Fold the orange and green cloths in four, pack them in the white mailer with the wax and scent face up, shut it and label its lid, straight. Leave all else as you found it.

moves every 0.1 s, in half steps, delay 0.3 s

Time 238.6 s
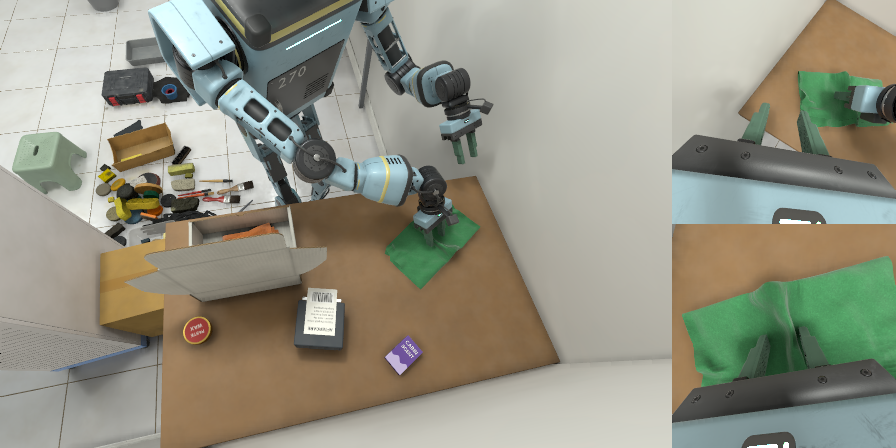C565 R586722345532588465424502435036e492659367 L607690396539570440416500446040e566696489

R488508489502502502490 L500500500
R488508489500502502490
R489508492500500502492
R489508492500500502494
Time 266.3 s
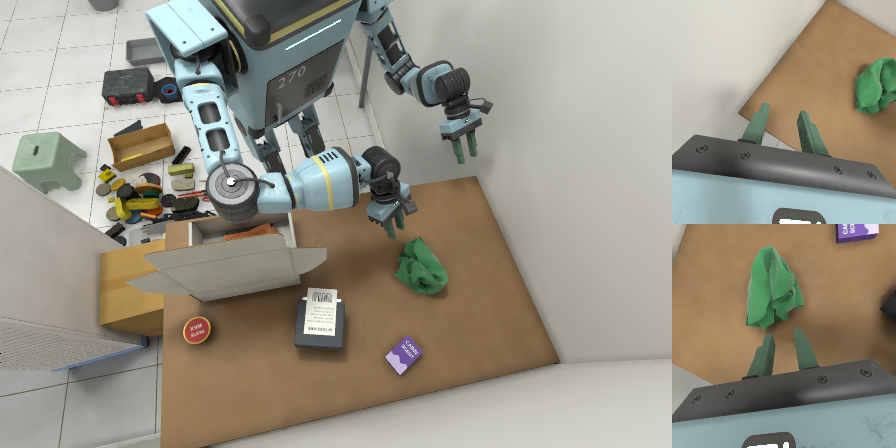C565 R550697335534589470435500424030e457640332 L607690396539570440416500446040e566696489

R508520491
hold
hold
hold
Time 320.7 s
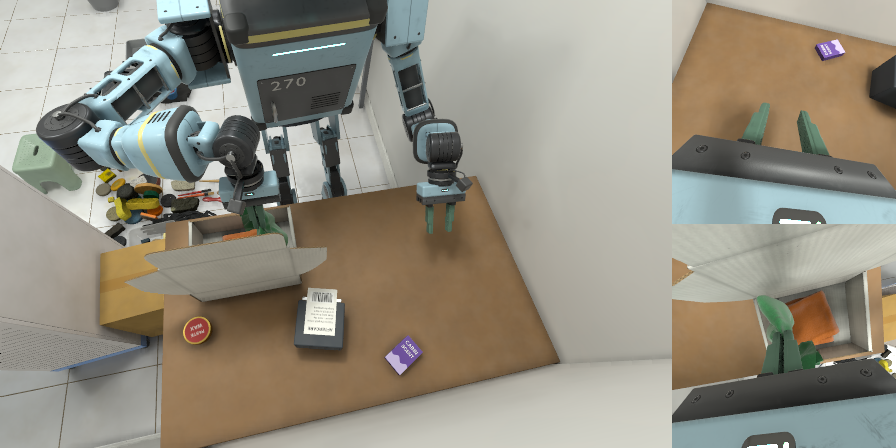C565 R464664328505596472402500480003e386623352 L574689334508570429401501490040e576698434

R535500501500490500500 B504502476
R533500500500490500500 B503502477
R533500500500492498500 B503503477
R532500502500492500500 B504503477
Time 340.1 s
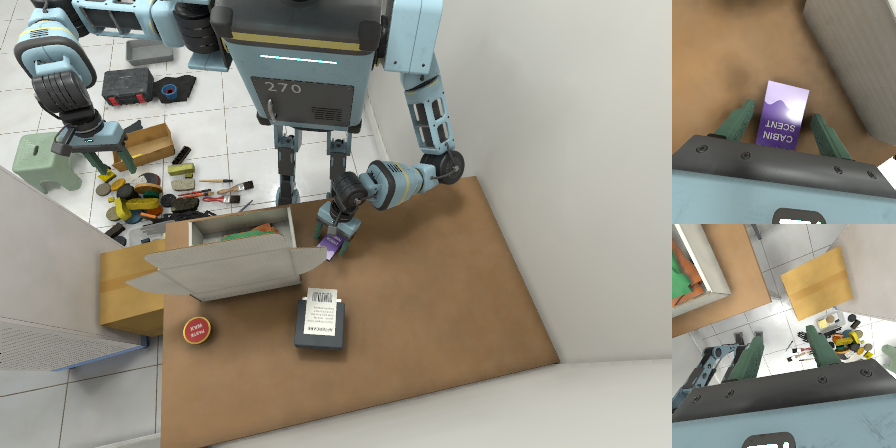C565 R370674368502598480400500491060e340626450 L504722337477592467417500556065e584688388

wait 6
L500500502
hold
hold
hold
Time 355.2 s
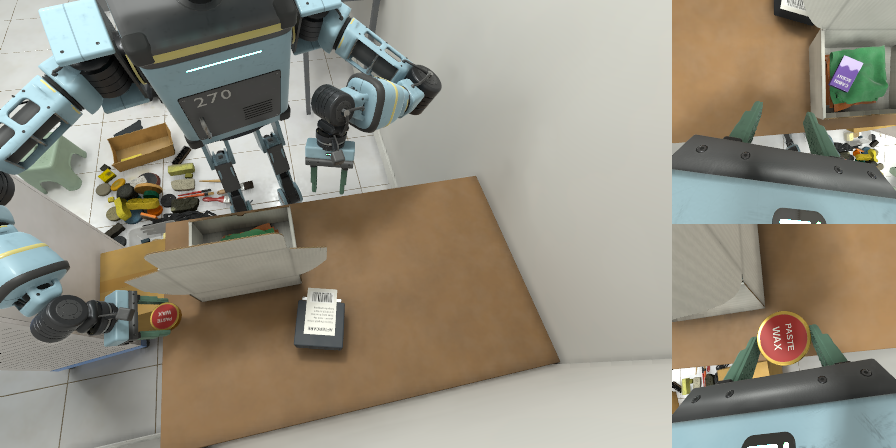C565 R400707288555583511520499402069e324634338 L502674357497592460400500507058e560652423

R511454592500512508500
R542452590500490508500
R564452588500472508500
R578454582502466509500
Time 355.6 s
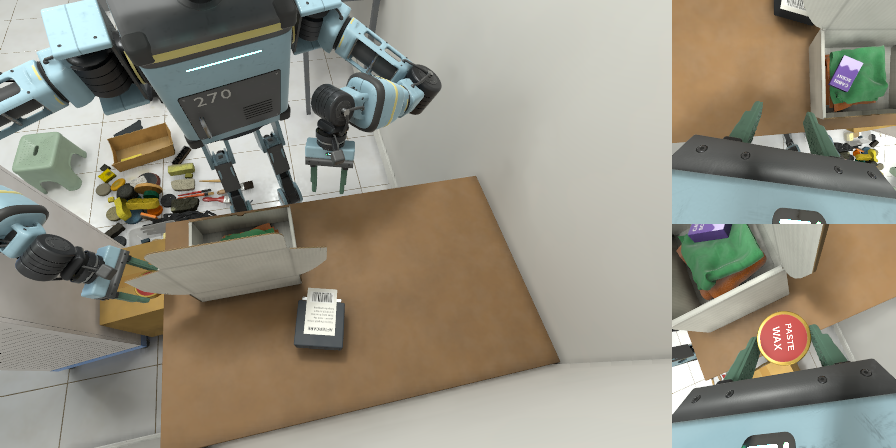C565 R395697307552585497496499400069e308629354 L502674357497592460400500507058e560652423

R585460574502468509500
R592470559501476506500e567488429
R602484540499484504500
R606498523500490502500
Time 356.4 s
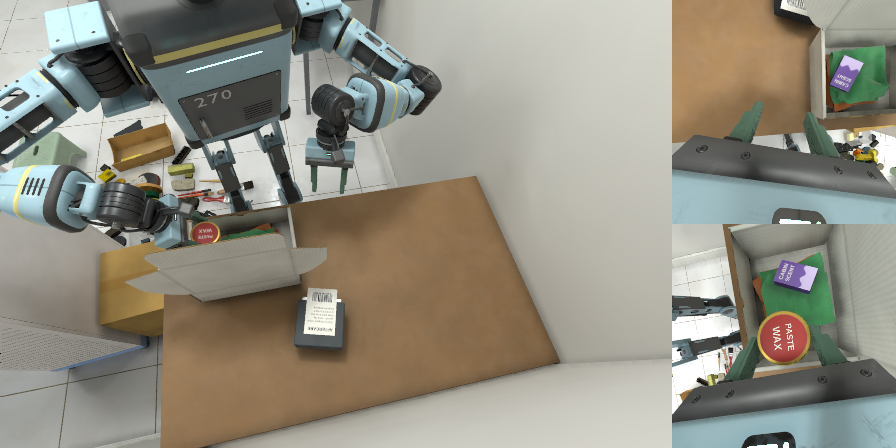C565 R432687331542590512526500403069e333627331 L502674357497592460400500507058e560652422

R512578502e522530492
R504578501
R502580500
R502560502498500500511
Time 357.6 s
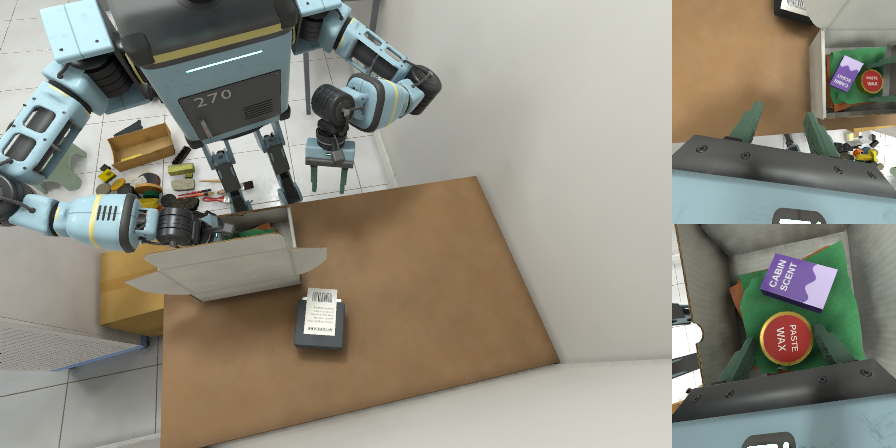C565 R441713332543589511525500403080e345638326 L502674357497592460400500507058e560652422

R473388493e460446515
R449412488502500500500e444460528
R420446482
R395466475
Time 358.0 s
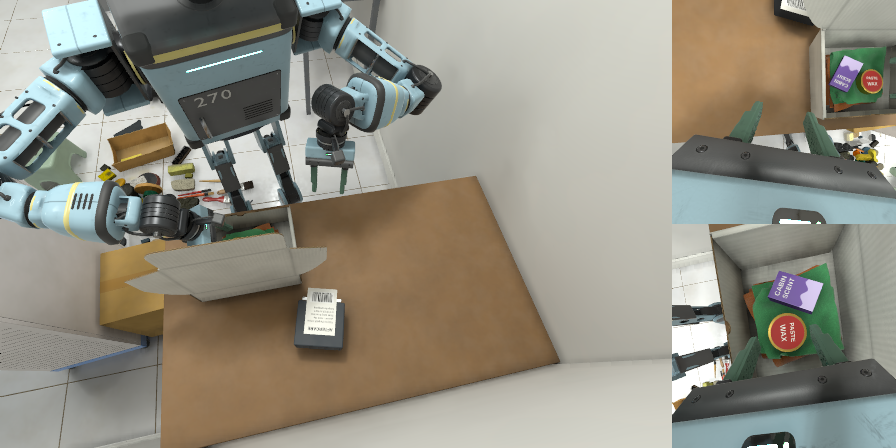C565 R438692331543590511525499403059e338629328 L502674357497591460400500507058e560652423

R381480473
R377484472
R377486472
R377488472
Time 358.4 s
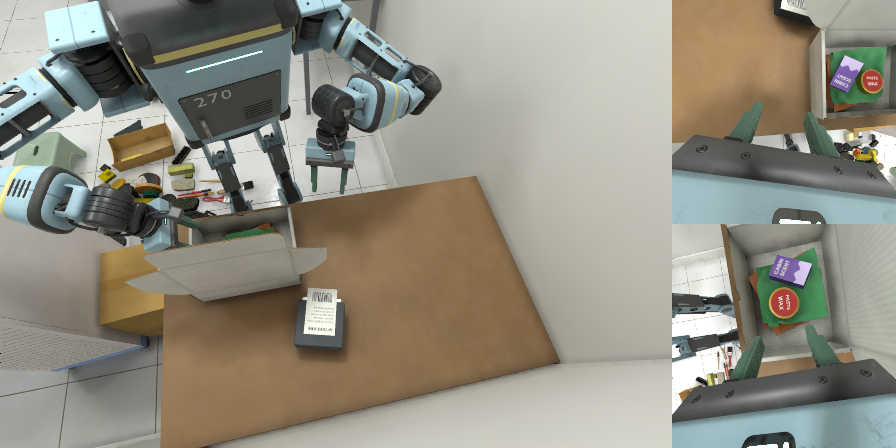C565 R413683325543589511525500403059e319626341 L502674357497592460400500507058e560652422

R377488472502500502500
R404490479
R455496491
hold
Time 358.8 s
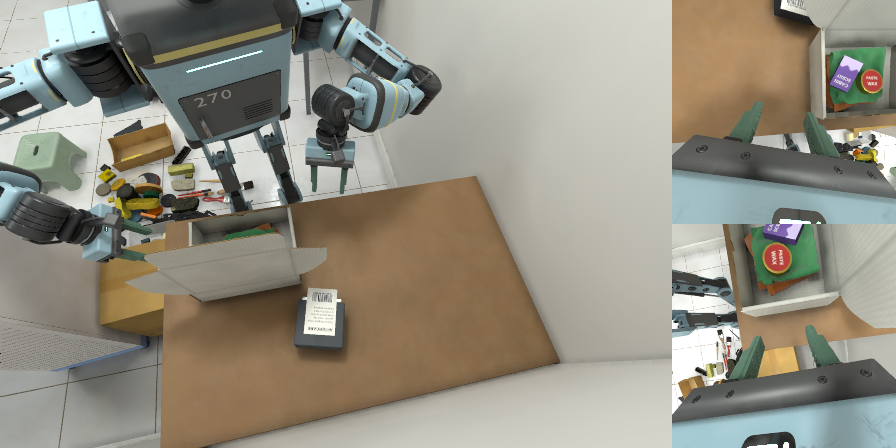C565 R390680320543590511525500403059e304627359 L502674357497592460400500507058e560652422

R502500498
hold
B497502495
B488506483
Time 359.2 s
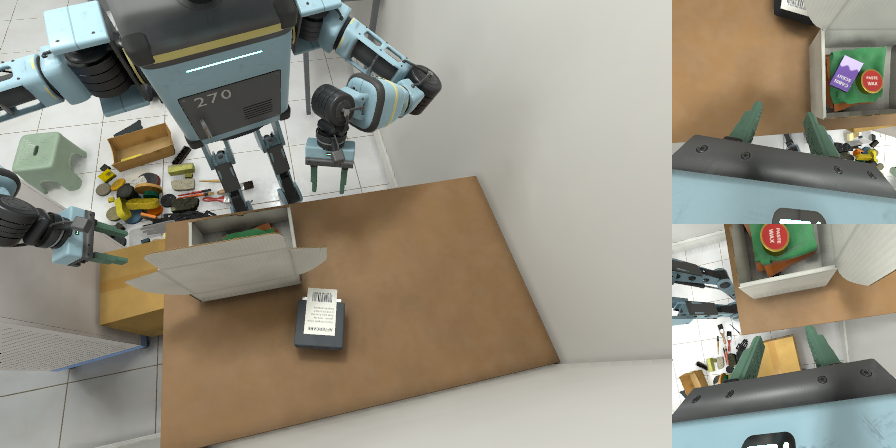C565 R384680319543590512525500403059e303626363 L502674357497592460400500507058e560652422

B476511466
B464516450
B457520440
B455522436
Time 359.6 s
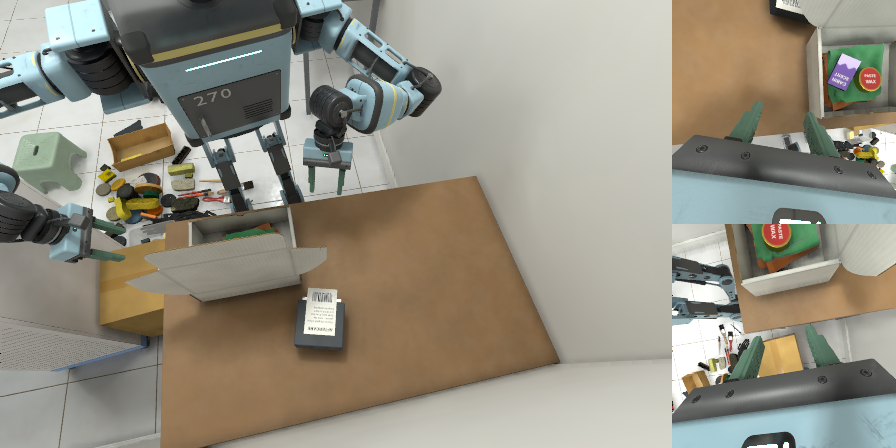C565 R378680325543590510521501402059e299626374 L498674357495592461401500512058e559652421

B458521439
B465518448
B475513463
B486506480
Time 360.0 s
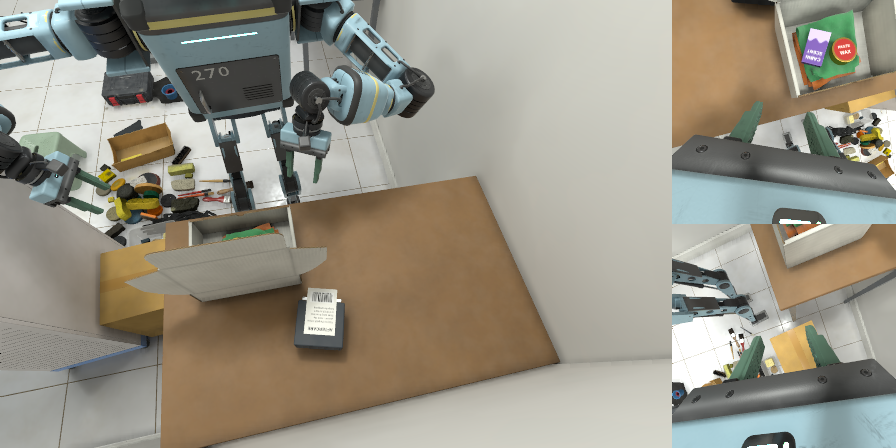C565 R359680359544590501502500400059e290626420 L482674368488592462405500530058e554652418

R499504494
hold
hold
hold
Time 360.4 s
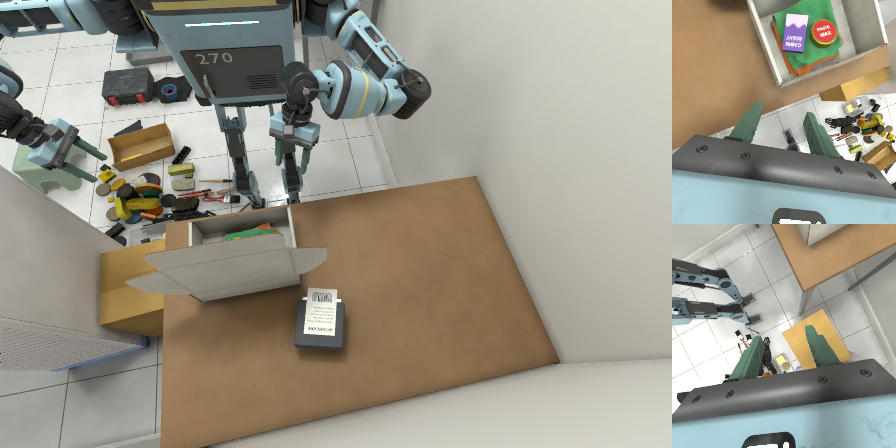C565 R353679373544590498495500400059e289626439 L477674373485591462407500537058e553652417

hold
hold
hold
hold
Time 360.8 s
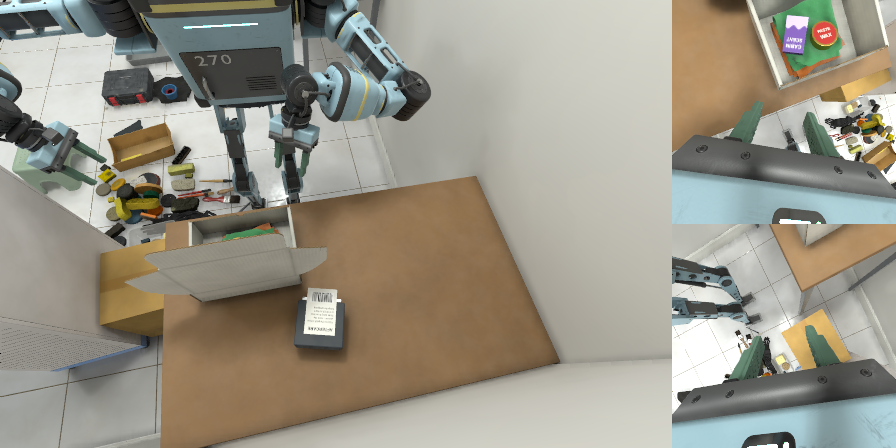C565 R353680372544590498495500400059e289626438 L477674372485592462407500537058e553652417

hold
R505496495 L503498496500502500500
R524484458500502500500 L521490474495510505500
R546468419500504498500 L541480447490518508500
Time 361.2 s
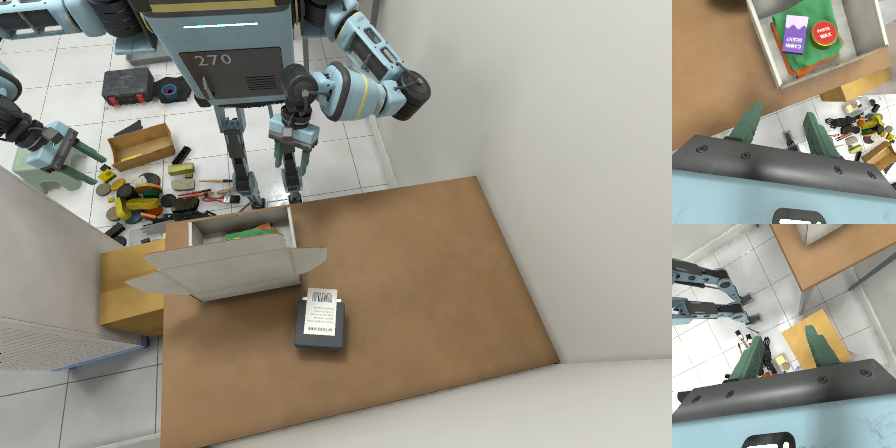C565 R353680372544590498495500400059e289626438 L477674372485592463407500537058e553652417

R560460402498504498500 L551478435488522510500
R563460398498506498500 L552478433488522512500
R558460399498506498500 L551476435488522512500
R558460403498506498500e557482405 L549474436486522509500
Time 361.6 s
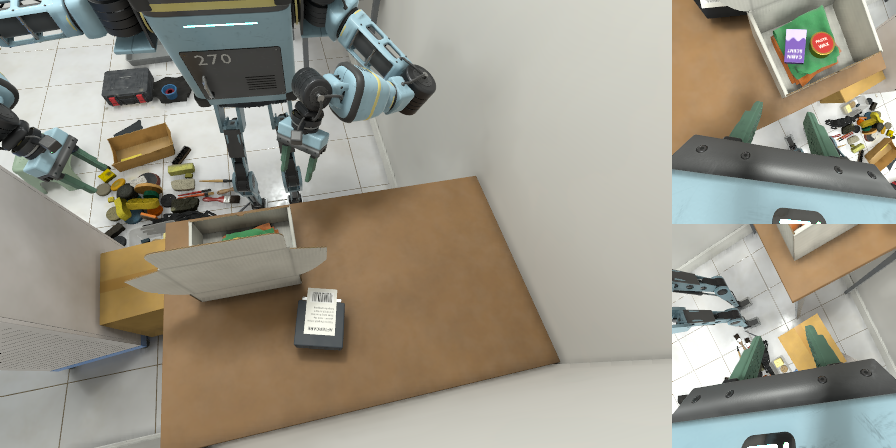C565 R361674358545589497493500400059e293626423 L484670363476588459412498547058e558650423

R558460401498506498500e562478412 L549474434486522509500
R558458399498504498500e569480416 L551476435486522509500
R560460400498504498500e577482419 L551474437486524511500
R560460400498506498500e587482421 L549476436488524512500
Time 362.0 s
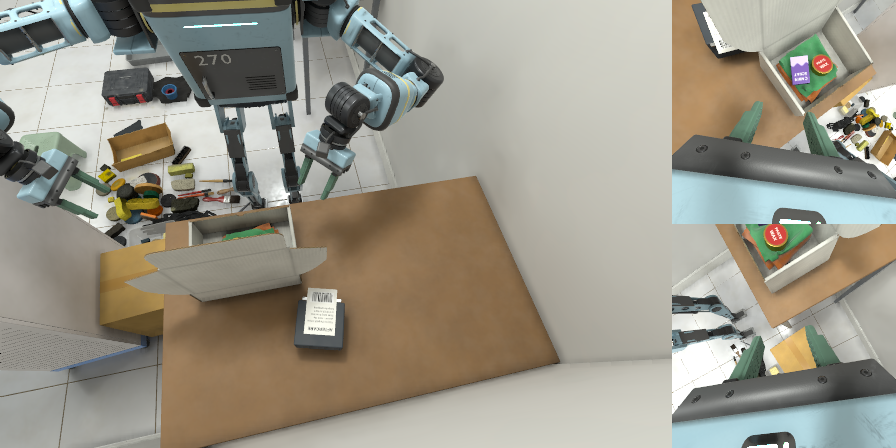C565 R374665336546588495489500401059e305623402 L495665349463582457421497561058e562649427

R558460403498506498500e591482432 L547474438488522510500
R555460405498506498500e600480436 L546474440486522509500
R549466414498504498500e602482445 L543480445488520508500
R543470425498504498500 L540482453491516506500
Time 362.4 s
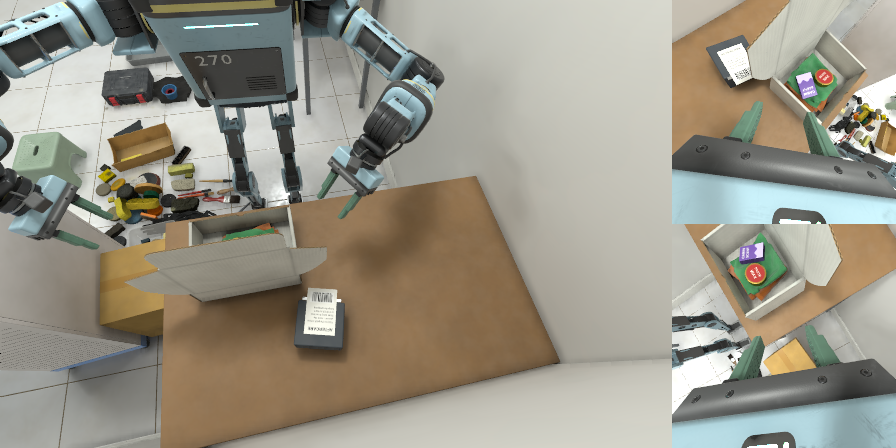C565 R387656315548588494486501401059e324619385 L506659335448574457433497574058e561648425

R535472437 L532482461491514506500
R519486465498502500500 L516492479
hold
R496500499
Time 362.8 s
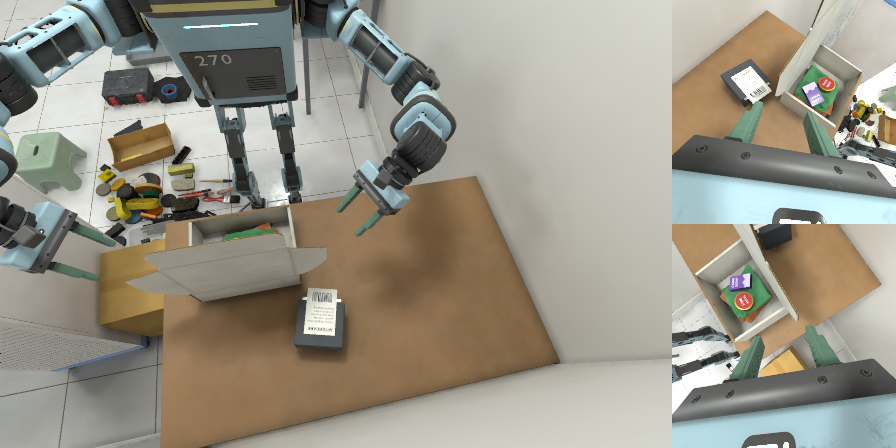C565 R398649297550587492483501401059e346615375 L515655324438567459445499583058e556646418

hold
R505512497 L493510495
R524550492500502500500 L463540472500500500500
R543588488500502500467 L428568453500502500467
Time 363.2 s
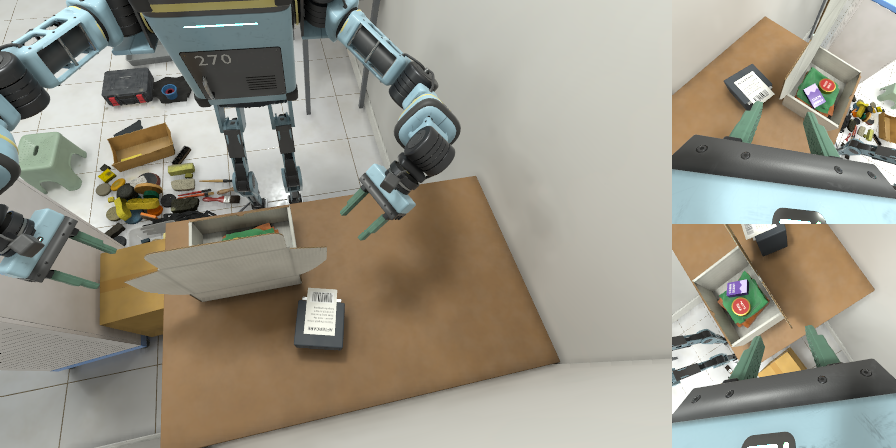C565 R397649297549586491483500402059e349615374 L514654323438567459444500583058e555646418

R549600487 L414576449
R542584492500502500460e523534496 L426562459498502500460
R529548510498504502460 L452536487498500500460
R516514523498504500472 L473512511500496500470
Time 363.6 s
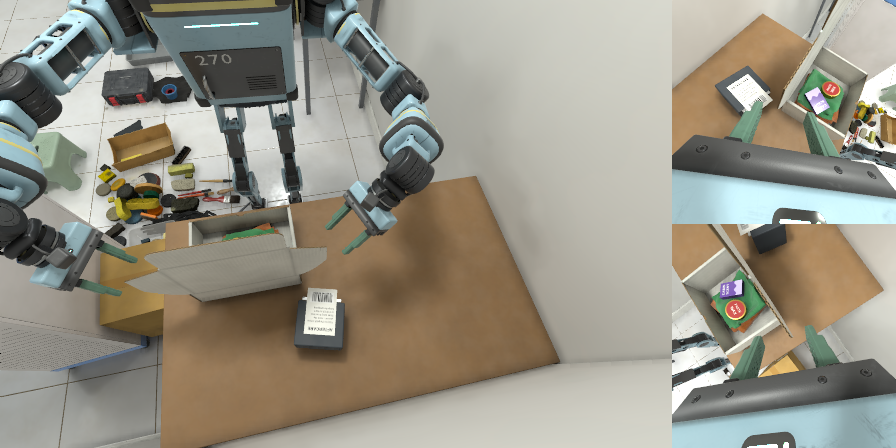C565 R405664295549586491482500402043e353623372 L502666315438567460445499584044e547651411

R505500525500504500500 L486500522500494500500
R501502516500506500500 L493500515500494500500
L495498507
hold
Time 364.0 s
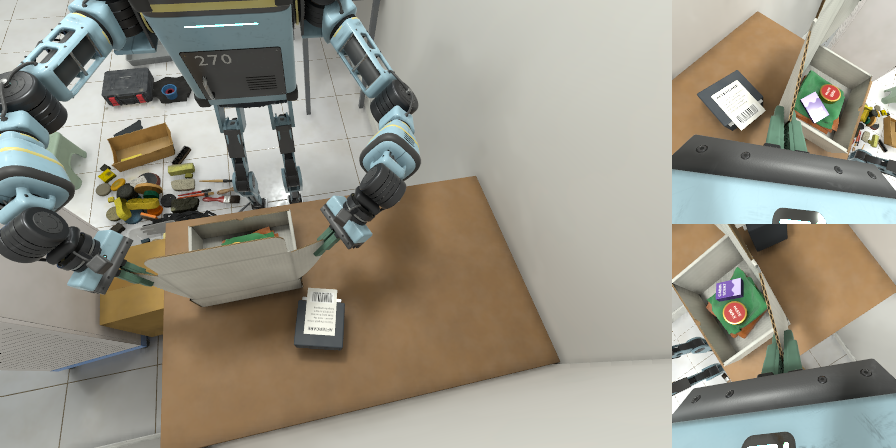C565 R409670298549587489479500402003e349625373 L495671315439567458444500583002e545654411

hold
R504502501500500500500
hold
R504502503500504500500 L494500501500496500500
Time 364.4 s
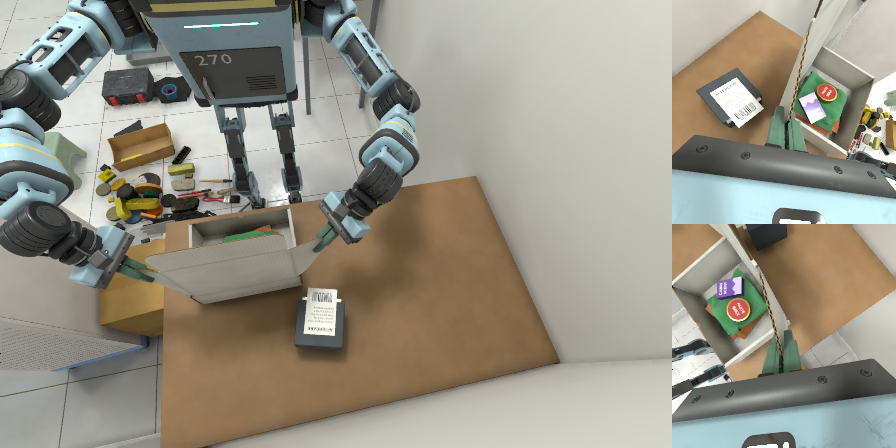C565 R409670299549587489477500403002e347625374 L494671316439567457443500582002e546654412

R508502510500526500500 L486500508500472500500
R515502519500550500500 L475500515502448500500e517526528
R518502524498562500500 L468500520500440500500e496544522
R520500524498562500500 L468500518500440500500e478544508
R520500522498560500500 L467500514500440500500
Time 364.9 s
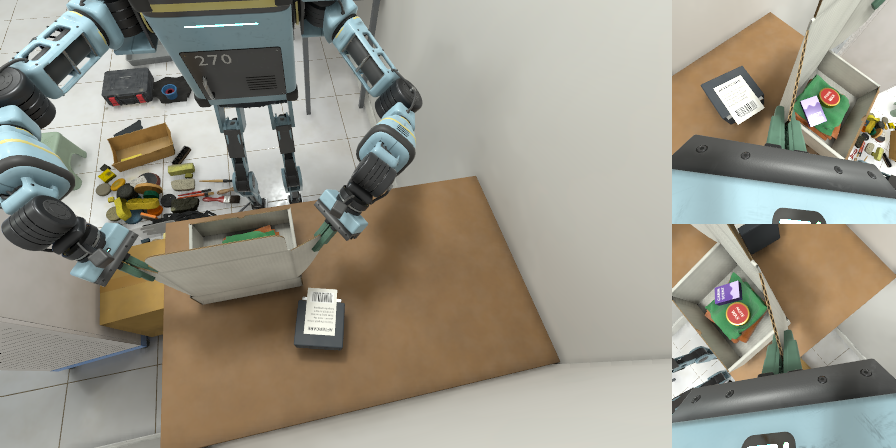C565 R410670301546587479458500409002e342623376 L493671318450567445427501568002e549657416

R522500521496558499500 L467502510500442500500
R524502523494558499500 L465502512496442501500
R526506525489558496500e514506492 L464506515490442500500
R523512529483556495500e512530492 L464510519482446500500
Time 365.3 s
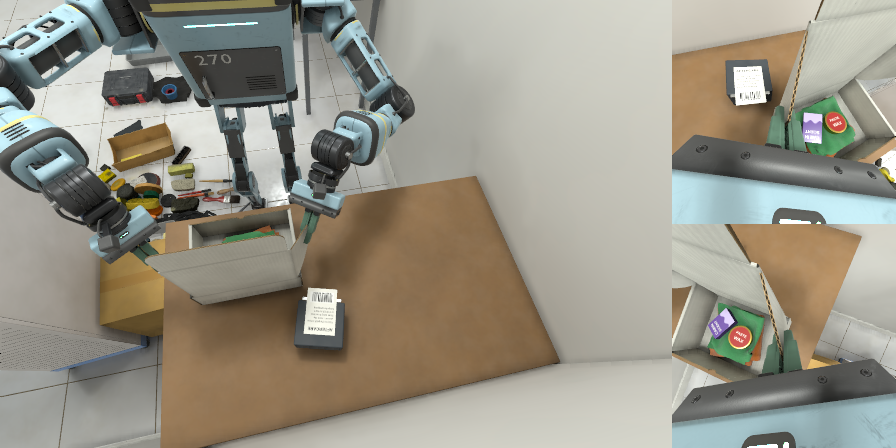C565 R414671306532586460422500438002e338617378 L487671321480566428404501528002e543665416

R519520536473552491500e509536494 L464518528471450501500
R514528542463540489500 L469526533462460499500
R504540544453520489500 L478536539452480495500
R496546544449504492500 L486542542449496490500
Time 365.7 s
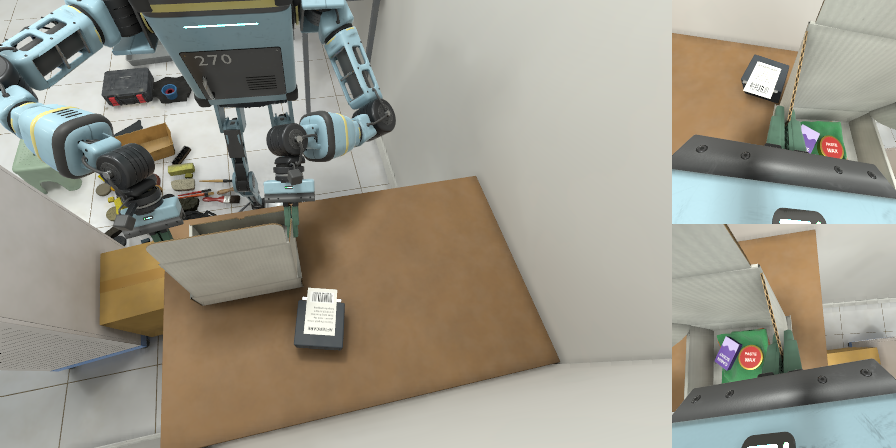C565 R418673312515578440403500476002e340620376 L480674326513555418401500485002e530673413

R494550540448498494500 L488544538447504488500e519546561
R495552534448498496500 L489546535447504488500e516538554
R496544530456498497518 L490538529457504490500
R499526518476498499500 L490518518475506493500
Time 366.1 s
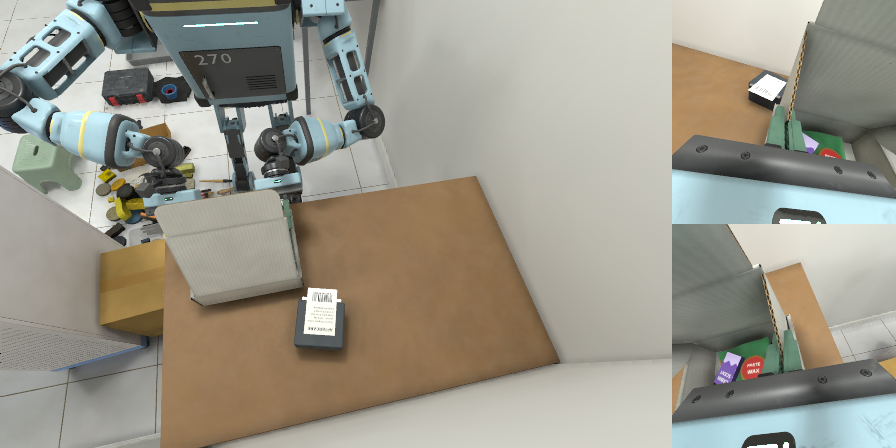C565 R417681321515550415401504485003e336633378 L477683334523521405403497475002e530685425

R501508504491500502500 L493504507493504497500
R500500498
R497496516e498492500
R487480557502498502500e482486507
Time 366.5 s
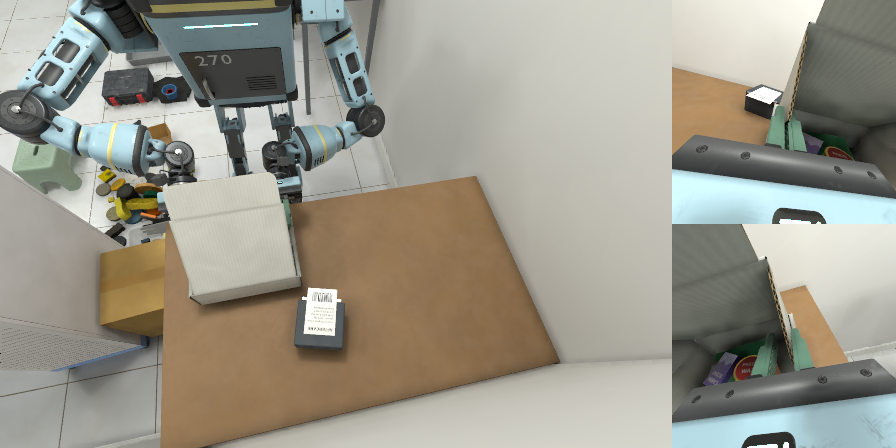C565 R417687325517531406402503483021e336643380 L476688338522501402403497478002e531689430

R476462573503488507540e453472519
R461454541507466516540e412440542 L502500500
R451452501512450523540e387414568
R447456479513446525538e395418579
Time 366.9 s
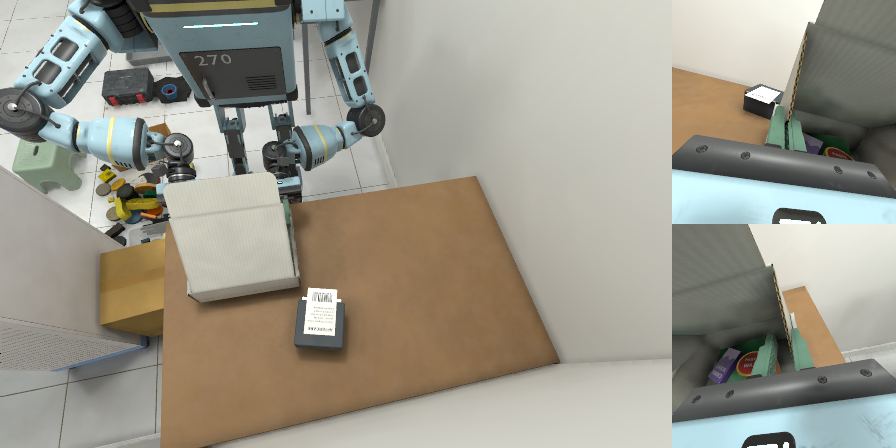C565 R414683334520532407402501479028e331639382 L476688338521501402402497479002e531689431

R450458476513446525500e415434579
R463468481511454518500
R476468485506466511500
R482478488506472511500
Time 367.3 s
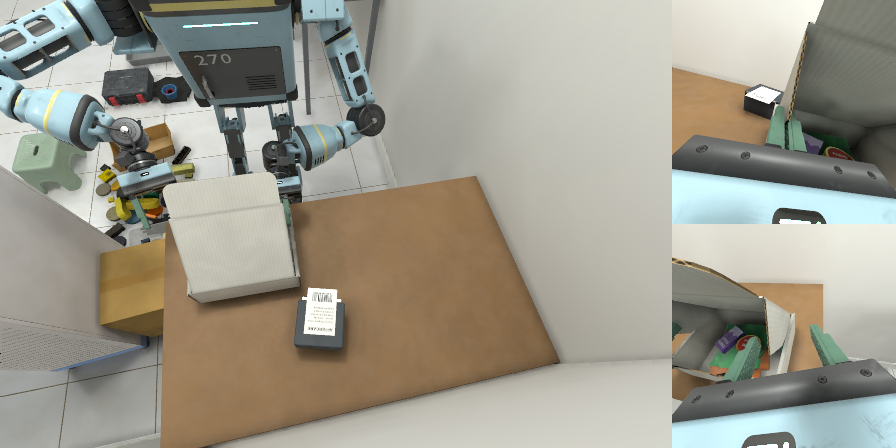C565 R403672332548547426421487440080e310623397 L476688338522501402402497478002e531689431

R482480488506474511500
R484480489506474511500e514422503
R484482489506476511516e524422501 Le498504502
R489484492504482509500e522438500
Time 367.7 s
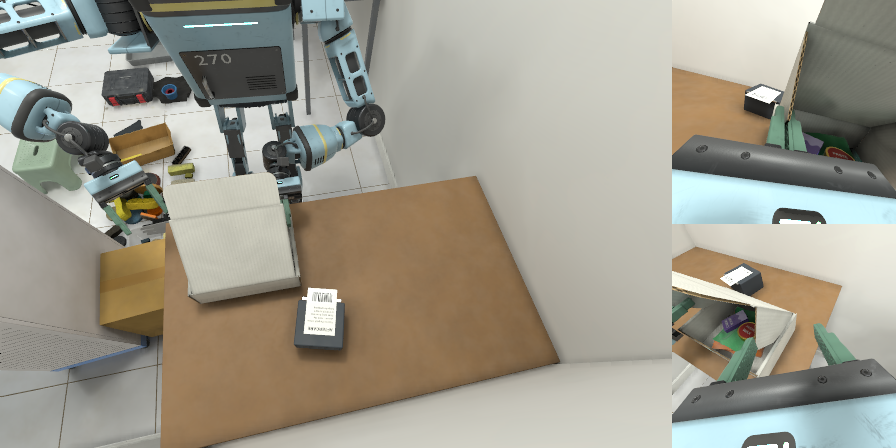C565 R399668330559554440437484424080e307612402 L476688338522501402402497478002e531689431

R498484491503488507500e519458498
R498492491503490507500e515476495
R498490491503490507500e509486498
R499492494503490505500e507496495
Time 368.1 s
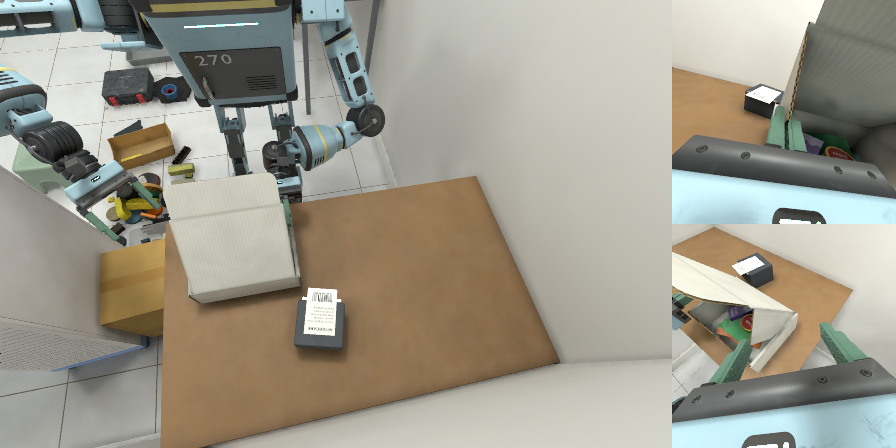C565 R397665328562559448447483417096e311599402 L476688338522501402402497478002e530689431

R505488495502488502500e501506496
R505486495501486504500
R501492496503488505500
R497492495503490505500
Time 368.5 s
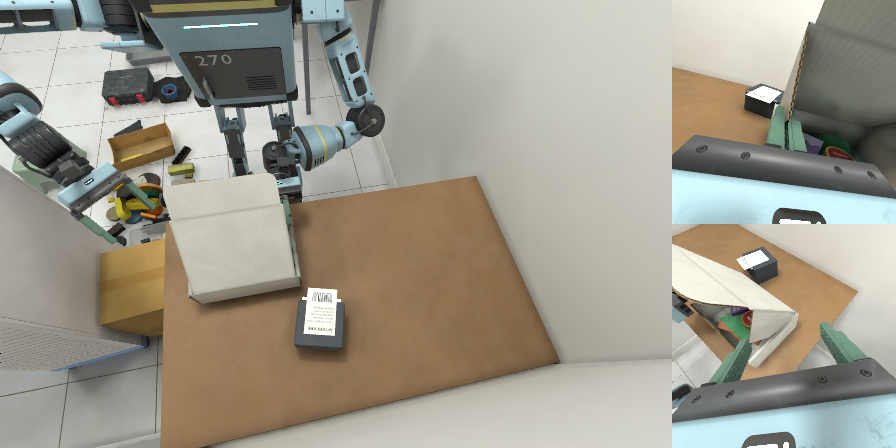C565 R397662326564561454454482413096e312597401 L476688338522501402402497478002e530689431

R499490494503490505500
R501490494503488505500
R516476481506474511500
R536456464510454520500
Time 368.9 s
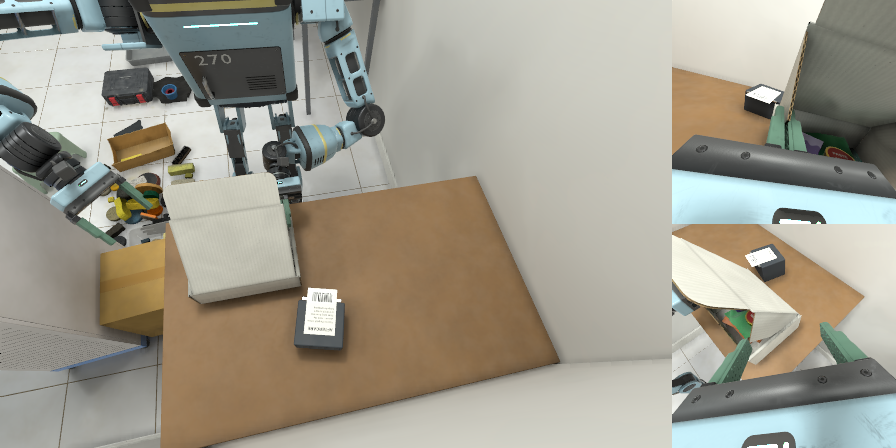C565 R397660325565565461462483409096e311602400 L476688338522501402402497478002e530689431

R555446460512448523500
R564448466510450520500
R569454473509458518500
R584468488506468513500
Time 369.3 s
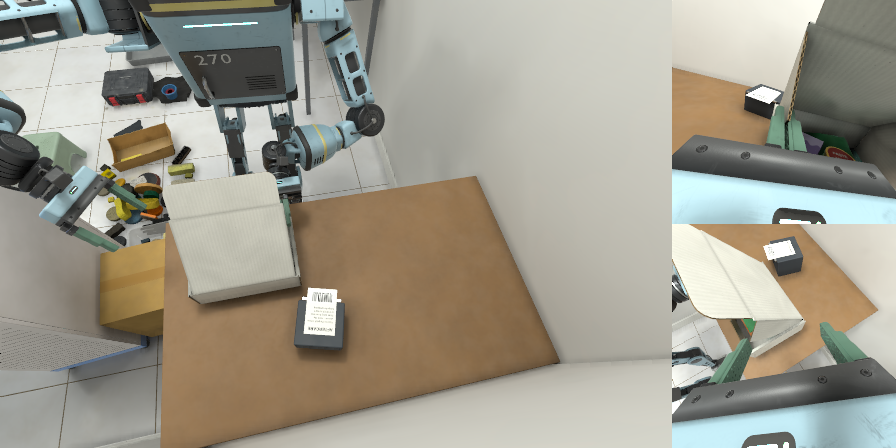C565 R406650318564576488497486401096e323603389 L476688338522502402402498478002e530689431

R604480502504480509500
R615494514501490504500
R620504523500498502500
R617510529e569492489
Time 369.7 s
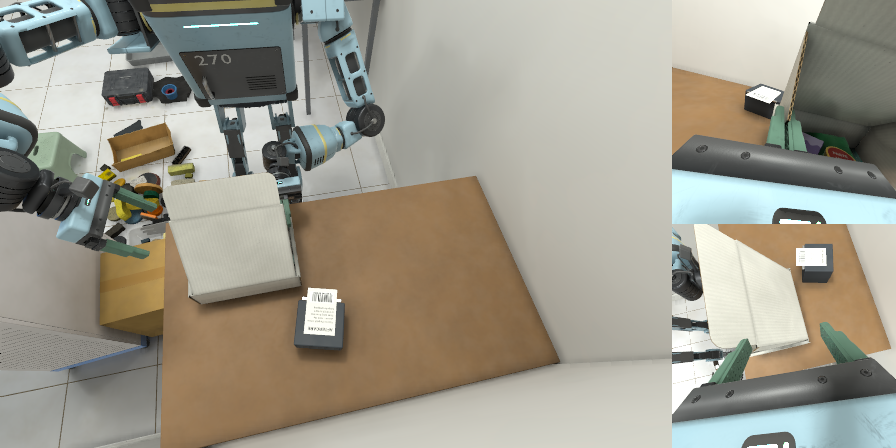C565 R426644316558581504519492402096e347602377 L476688338522501402402498478002e530689431

R610512534e562490494
R573526543e522494500
R536546554500500500494e491496502
R507552550
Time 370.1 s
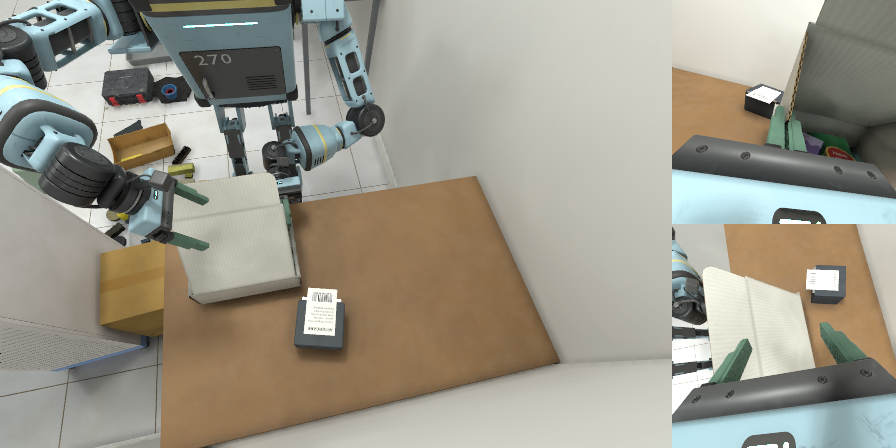C565 R447646322557582505520492402096e362600375 L476688338522501402402498478002e530689431

R494562544498500498488
R492572529
R495580513500500502491
R500578492496500501500e506530491
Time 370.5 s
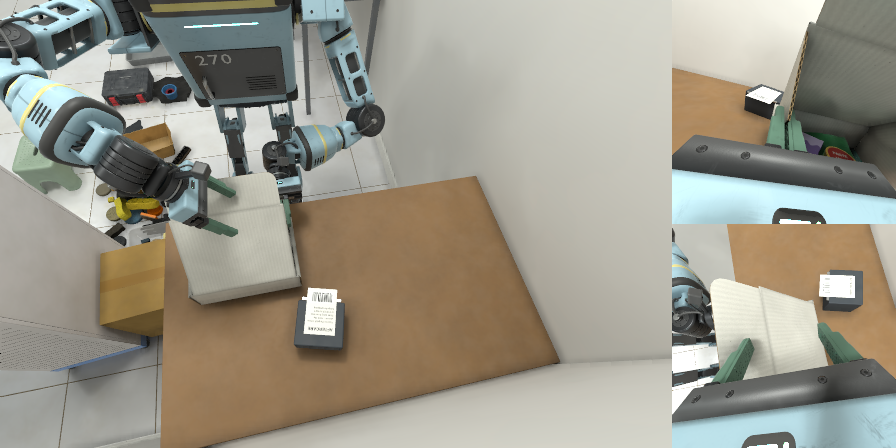C565 R451658333559581504519491402082e358601375 L476689338522500403403498478002e530690431

R503566476490500500500
R501544484
hold
hold
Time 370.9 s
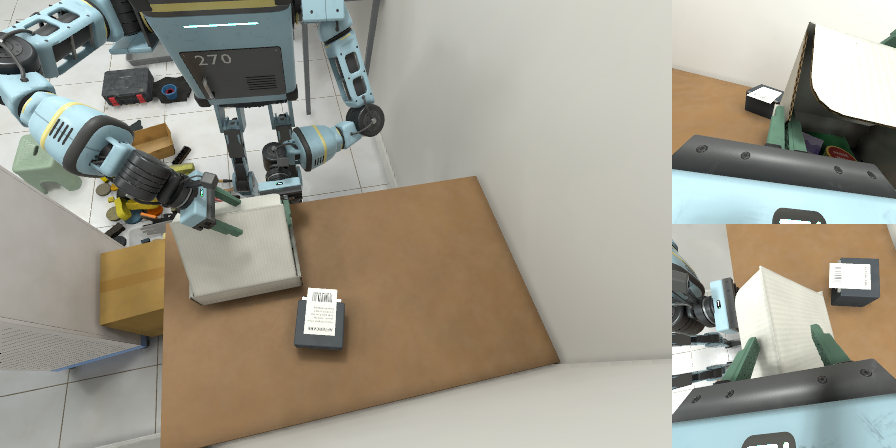C565 R452669333559581503519490402073e358607373 L476689338522501403403498478002e530690431

hold
R499488504502500500509 L500498502496502501520
R498472512504500501507 L498498510
R500462512 L488498553
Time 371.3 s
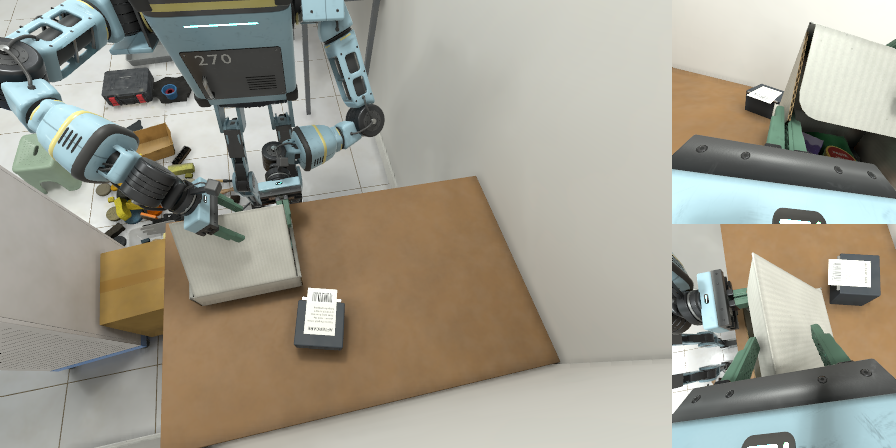C565 R452671332558581502519489403075e358608373 L476688338522501403403498478002e530689431

R504464511502500500500 L483502597500500500500e512518541
R509472508 L512500596506504503500e543504549
R515480507 L551496565509510508478e576478549
R520490504 L575496523516518511500
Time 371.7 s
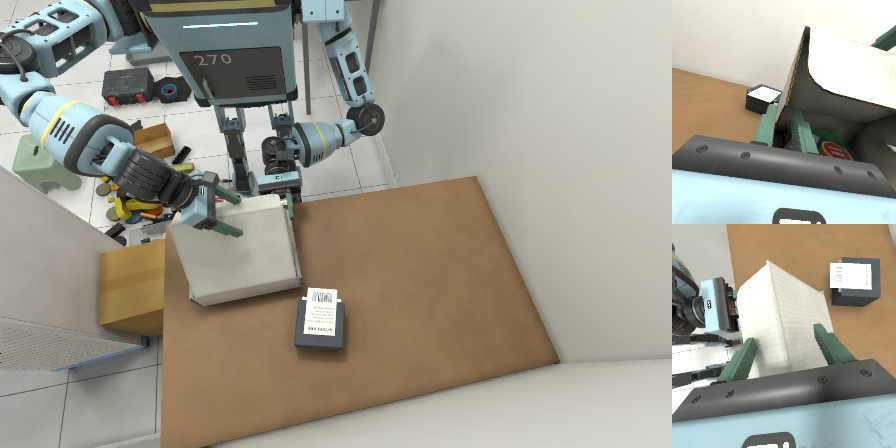C565 R452664335558581505520492402080e357604374 L474688351521501402402497479022e532692435

R524494505 L580496487523524517500
R520500502 L568498456532532523500
R518500501e518492501 L547502438537538528500e586392496
R518500501 L532502431537538528500e565394480
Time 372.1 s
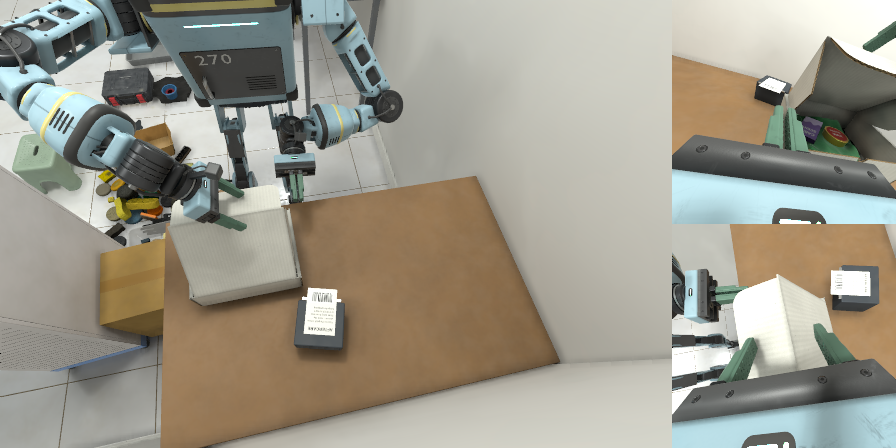C565 R456662337558581505520492402080e360603374 L489687354506516401401489493000e551682445

R518500503 L519504432532534525500e538416473
R518502503 L510506437530530522500
R516500503 L505502444525526519500
R512500502 L501504455518520514500
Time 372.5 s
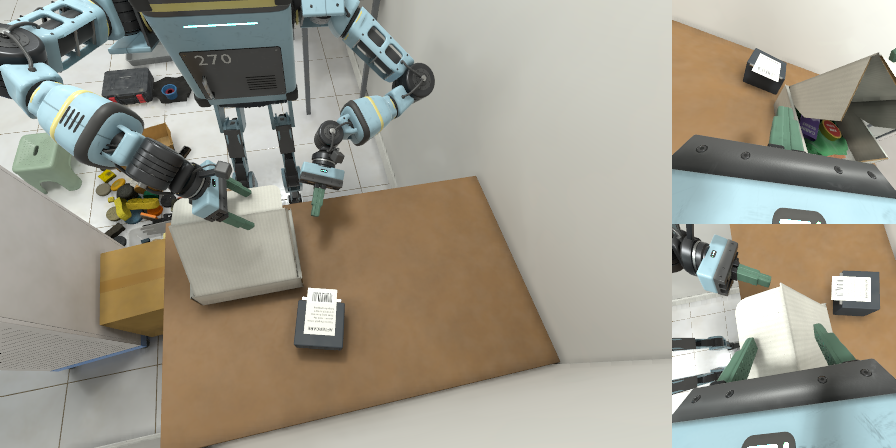C565 R459662337558582505520492402080e363602374 L494687342478536409405472512000e564662442

R508500502 L495506462514514511500
R508500502 L492506466514514511500
R508500500 L490506466514514511500
R508500500 L492506466515514509500
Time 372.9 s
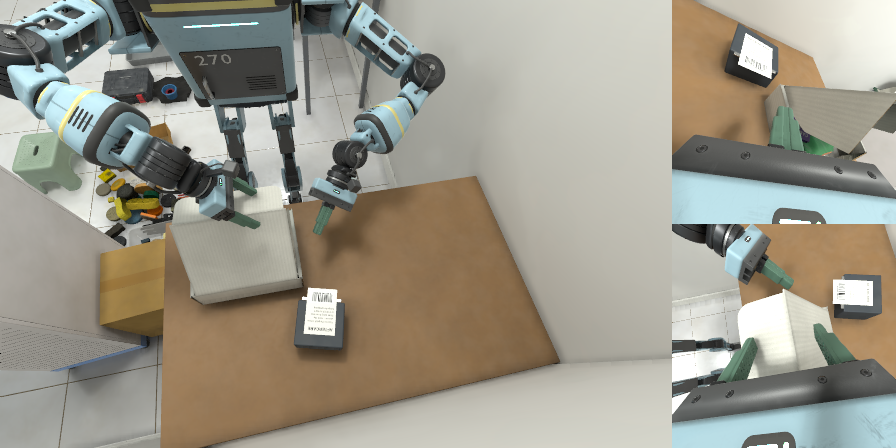C565 R462662338558582505520492402080e365602374 L494688330458546421412458522000e565652434

R506502501 L485508473515514509500e479420443
R504502501 L488506477511510508500e474410444
R504502501 L503504474506504503500e477440461
L509504473506502501500e485498483
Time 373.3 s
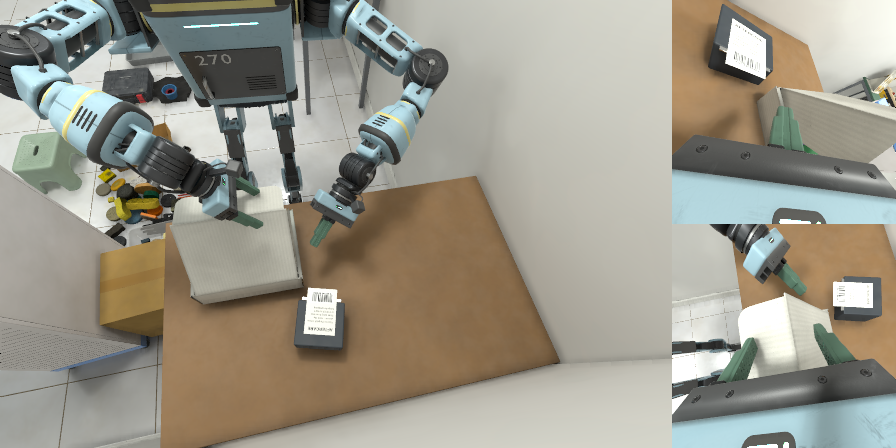C565 R463662338558581505520492402080e367602374 L491689323447549431418449527000e562638423

R504500501 L498504479507506503500e491538496
R504502501 L491506484509508506500e489548496
L491506482507508505500e485542491
R502502500 L492504480505508505500e484534489
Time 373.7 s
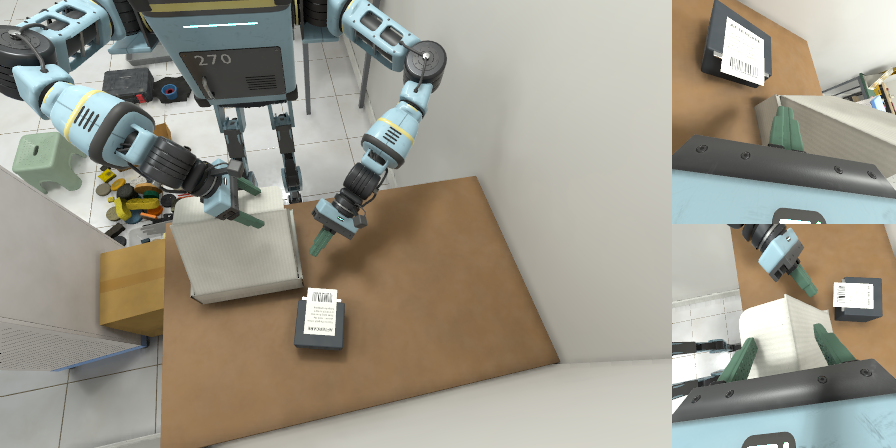C565 R464662338558581505520492402080e367602374 L492689319445551434420447527000e558635418

L492506480507508505500e480530486
R504500501 L494504480507508505500e477526483
R504500501 L494504478507506505500
R504502499 L485510473507508505500
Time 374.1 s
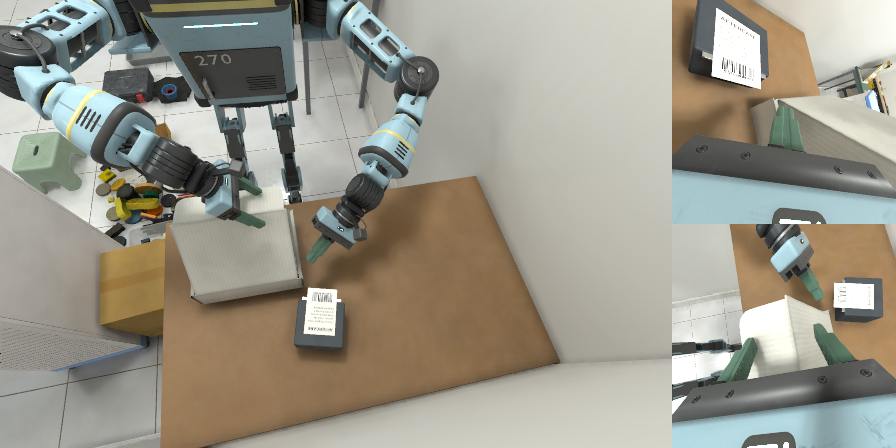C565 R464662338558581505520492402080e367602374 L490691314439552440424442529000e554643415

R504506501 L470522457509510508500
R506506501 L459530447511510508500
R504512501498500500500 L448540455509508506500
R502518500498500500496 L443548469
